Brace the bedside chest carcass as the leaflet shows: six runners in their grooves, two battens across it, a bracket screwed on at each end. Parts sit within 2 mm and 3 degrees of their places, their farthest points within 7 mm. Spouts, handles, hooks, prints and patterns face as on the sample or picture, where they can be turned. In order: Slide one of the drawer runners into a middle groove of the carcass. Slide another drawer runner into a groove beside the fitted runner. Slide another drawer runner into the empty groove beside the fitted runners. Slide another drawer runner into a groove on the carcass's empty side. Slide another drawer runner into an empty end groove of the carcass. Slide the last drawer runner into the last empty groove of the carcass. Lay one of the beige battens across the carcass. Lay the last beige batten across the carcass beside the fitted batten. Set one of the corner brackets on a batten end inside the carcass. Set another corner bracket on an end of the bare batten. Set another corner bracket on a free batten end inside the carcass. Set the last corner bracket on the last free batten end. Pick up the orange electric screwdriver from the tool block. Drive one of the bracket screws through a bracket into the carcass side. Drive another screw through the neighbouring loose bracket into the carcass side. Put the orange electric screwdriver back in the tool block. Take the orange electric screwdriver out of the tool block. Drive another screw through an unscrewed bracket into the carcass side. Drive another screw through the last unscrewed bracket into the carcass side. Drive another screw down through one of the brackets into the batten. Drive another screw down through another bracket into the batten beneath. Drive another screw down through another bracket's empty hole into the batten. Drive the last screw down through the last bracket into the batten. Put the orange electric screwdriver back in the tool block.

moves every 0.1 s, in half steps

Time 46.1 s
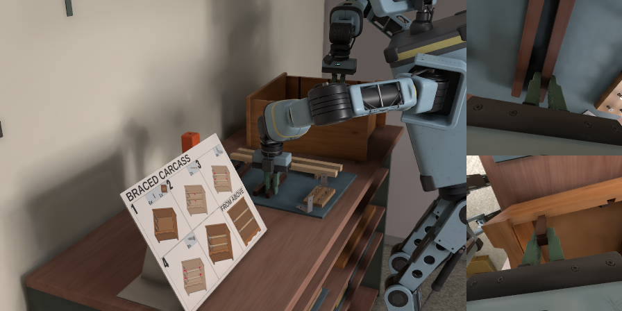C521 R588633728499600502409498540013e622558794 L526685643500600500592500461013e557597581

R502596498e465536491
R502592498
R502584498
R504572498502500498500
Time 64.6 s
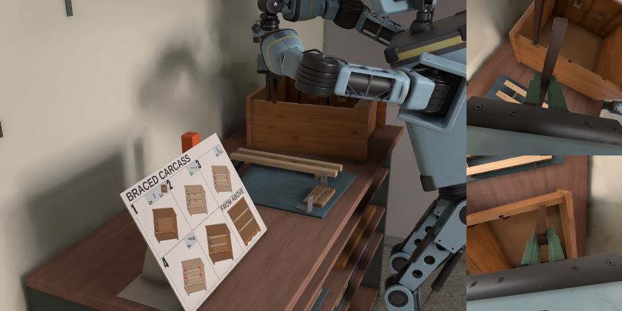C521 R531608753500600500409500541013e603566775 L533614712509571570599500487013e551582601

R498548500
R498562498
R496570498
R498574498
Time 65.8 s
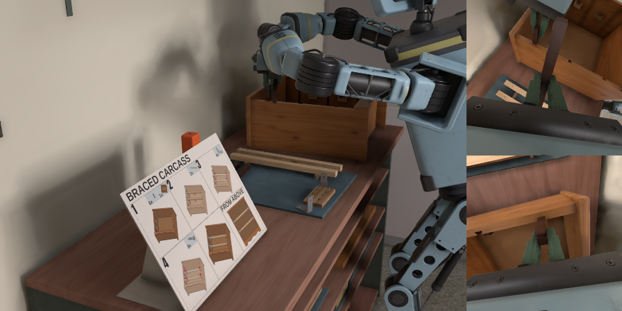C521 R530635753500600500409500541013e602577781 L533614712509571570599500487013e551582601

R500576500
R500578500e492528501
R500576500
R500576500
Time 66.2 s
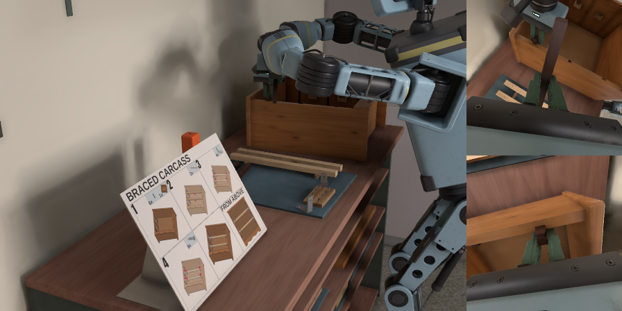C521 R530645753500600500409500541013e601580782 L533614711509571570599500487013e551582601

R500572500
R500568500
R500560500
R500552502
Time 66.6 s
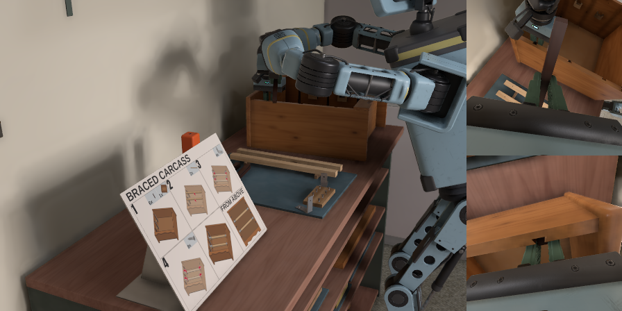C521 R530652753500600501409500541013e600584782 L533614711509571570599500487013e551582601

R500542502
hold
hold
R502518500
R502504500
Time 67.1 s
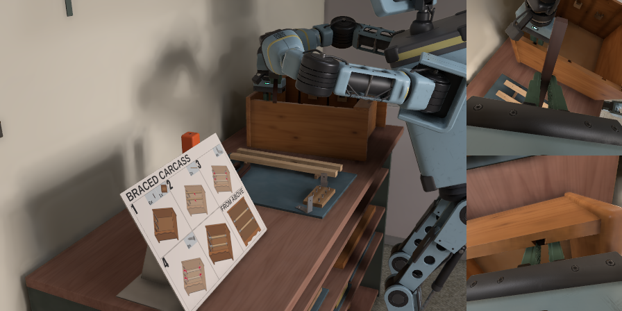C521 R530653753500600500409500541013e600585782 L533614711509571570599500487013e551582601

R502500500 L496500502
R502500500500500498515
hold
hold
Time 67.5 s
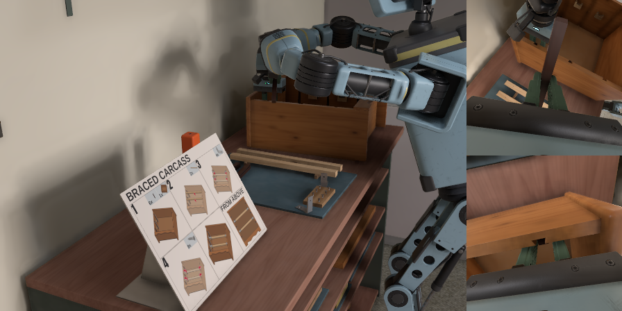C521 R531652753501600501409500540028e600584782 L533614712509571570599500487013e551582601

hold
R498502500
R500490500
R502474500
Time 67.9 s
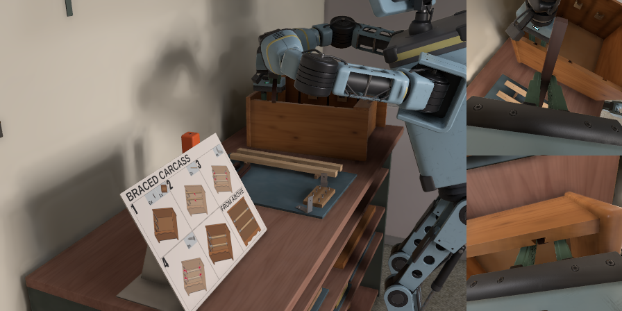C521 R530651753501600500409501540028e600584782 L533614712509571570599500487013e551582601

R502448500498500500500
R502426496492498501500
R504406484480492504500
R509392471467488507500
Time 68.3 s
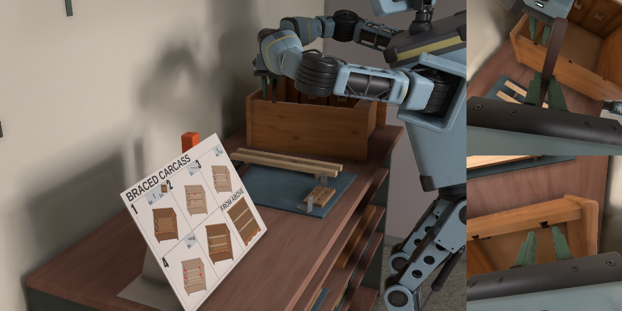C521 R531635751500600493407502538028e603578784 L533614712509571570599500487013e551582601

R514382454451482511500e531478533
R515380442439478516516e530492537
R514386436435480518500e526510538
R512400439439482518500e517520531
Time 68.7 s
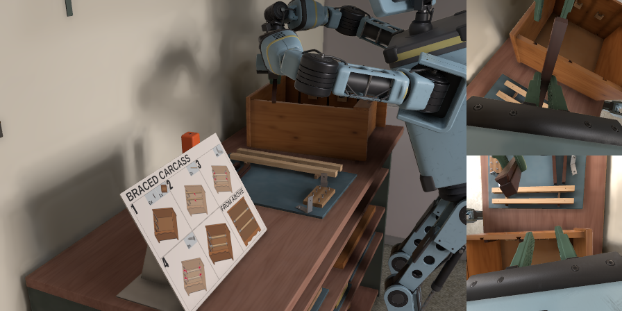C521 R534610740493588452403505522043e609576792 L533615712509571570599500487013e551582601

R509422449451484515500e510520519
R506454459467490511500e503518512
R502480474482496506500
R499498488492498503500
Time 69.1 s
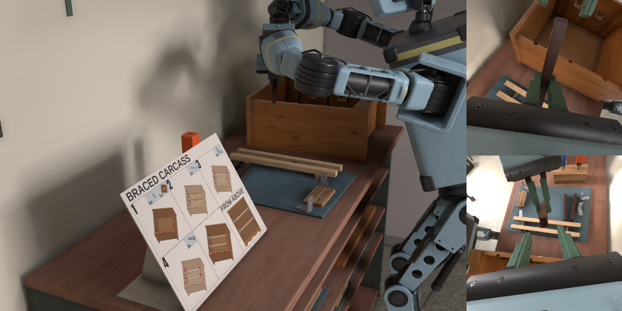C521 R536597731491571431401501513044e611579795 L533614712509571570599500487013e551582601

hold
hold
R500502500
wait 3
R500502500
hold
hold
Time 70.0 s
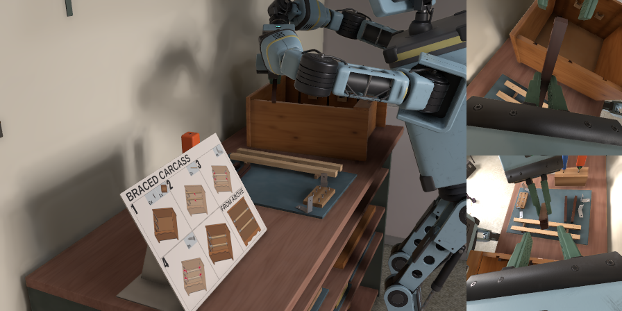C521 R536598730491571430401500513044e611580795 L533614712509571570599500487013e551582601

R498504496500500500488
R497510490
R494518482502500500500
R494524478
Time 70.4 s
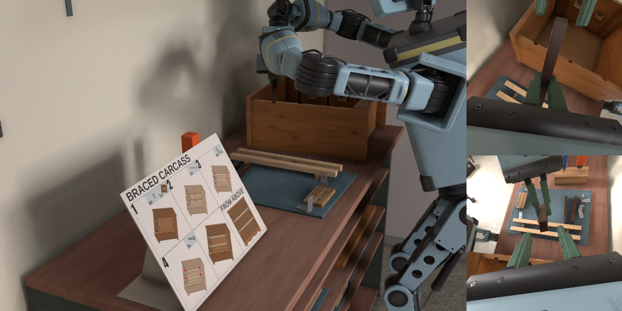C521 R535600728491571430401500513043e610580794 L533614712509571570599500487013e551582601

R496526474
R496526474
R496520480
R499512488
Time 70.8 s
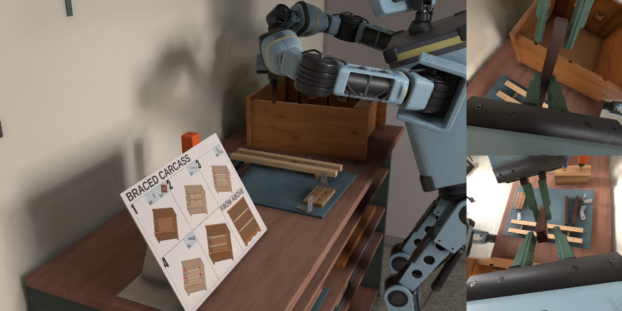C521 R534605723491571430401500512032e608583793 L533614712509571570599500487013e551582601

R499506494
hold
hold
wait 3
R500498502
